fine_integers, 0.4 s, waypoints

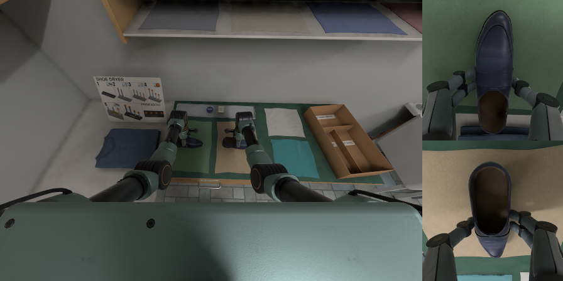R 550 -157 53, 0 1 -100, 100 -4 0, 54, tips 0 -37 145, 12 34 146, -12 36 146. L 557 155 52, 0 0 -100, -100 4 0, 55, tips 0 38 145, 12 -36 147, -12 -33 146. Base. Head 0 60. Camera 122 0 828, 49 0 -87, 0 -100 0
54972,-15690,5272,-22619,-21766,-85,5405,0,-3653,14526,1152,3371,14647,-1152,3552,14615,55683,15532,5241,21741,-22636,-7,5488,0,3751,14522,1151,-3568,14655,-1151,-3326,14627,0,0,0,3,10516

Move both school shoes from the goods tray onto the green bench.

55005,-15798,4902,-22624,-21771,-92,3931,0,-2065,14228,1152,2007,14366,-1152,2267,14419,55728,15423,4859,21745,-22635,-11,3994,0,2156,14219,1152,-2124,14378,-1151,-2095,14413,-15,5,1,-16,10518
